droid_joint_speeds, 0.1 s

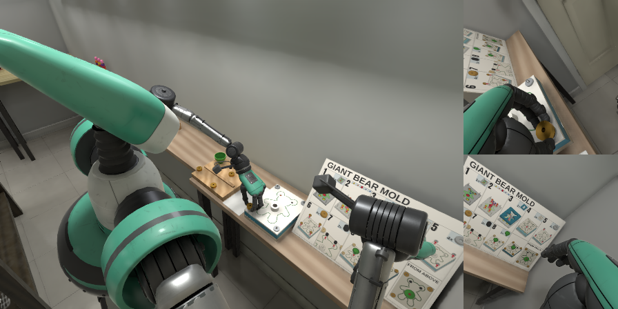R joints 2 66 46 128 78 -106 20, 338 -400 370, 0 0 -100, 100 0 0, 96, tips 15 -12 123, 21 106 124, 4 106 125, -13 107 122, -28 104 102. L joints 93 46 -116 108 106 -32 -35, 394 49 69, -3 -1 -100, -13 99 -1, 20, tips 16 -29 124, 24 -64 125, 6 -63 125, -10 -43 56, -22 -42 51. Torso joints 347. Base. Camera -12 -479 810, 42 68 -60, 83 -55 -3

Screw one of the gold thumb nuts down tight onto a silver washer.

[0.00, 0.01, -0.02, -0.01, 0.00, 0.02, 0.00, 0.00, 0.000, 0.000, 0.000, 0.000, 0.000, 0.000, 0.000, 0.000, 0.000, 0.000, 0.000, 0.000, 0.000, 0.000, 0.000, -0.36, -0.53, 0.54, -0.89, 0.72, -1.49, -2.10, 0.95, 0.000, 0.000, 0.000, 0.000, 0.000, 0.000, 0.000, 0.000, 0.000, 0.000, 0.000, 0.000, 0.000, 0.000, 0.000, 0.000, 0.000, 0.000, 0.00]
